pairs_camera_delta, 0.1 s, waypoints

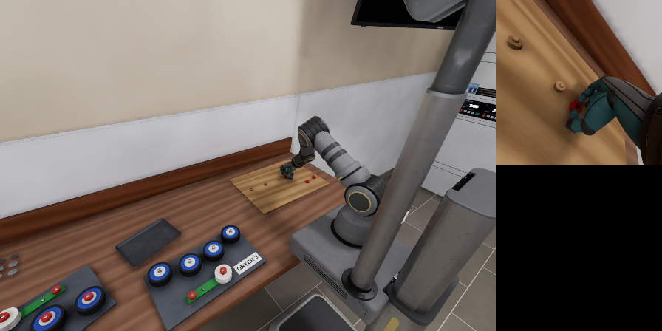R 207 65 1270, -2 86 52, -56 -44 71, 9, tips 15 23 91, 15 52 92, 6 37 62. Base. Camera 1540, 3 -86 -51

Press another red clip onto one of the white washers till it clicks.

position x=-9 y=-16 z=-33 grip=-9 thumb thumb_x=+0 thumb_y=+6 thumb_z=-2 index index_x=+1 index_y=-6 index_z=-3 middle middle_x=+0 middle_y=+0 middle_z=-4 | base forward=+0 left=+0 turn_left=+0.0
